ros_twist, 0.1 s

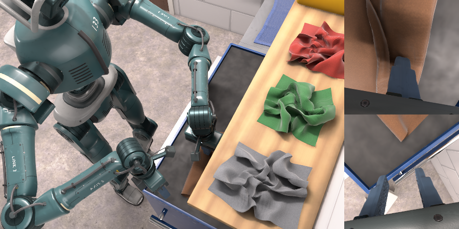R 464 -215 474, 26 -2 -96, 91 -34 25, 41. L 516 -22 416, 8 0 -100, -100 0 -8, 0. Base. Camera 736 -403 1417, -34 39 -86, 86 49 -12

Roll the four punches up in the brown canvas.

right_twist: {linear: {x: 0.000, y: 0.000, z: 0.000}, angular: {x: 0.00, y: 0.00, z: 0.00}}
right_gripper: {position: 0.041}
left_twist: {linear: {x: 0.000, y: 0.000, z: 0.000}, angular: {x: 0.00, y: 0.00, z: 0.00}}
left_gripper: {position: 0.000}
cmd_vel: {linear: {x: 0.000, y: 0.000}, angular: {z: 0.00}}
